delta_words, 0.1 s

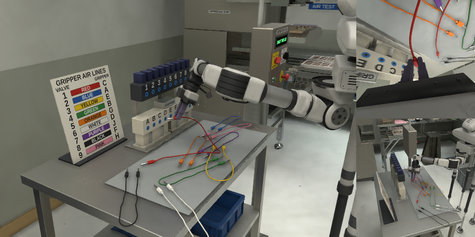R 0 498 1345, -41 90 -12, 33 2 -94, 13. Base. Camera 652, 0 35 93, 100 0 0

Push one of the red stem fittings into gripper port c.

R right 3 down 1 away 3 cw 18 close 13 B500500500
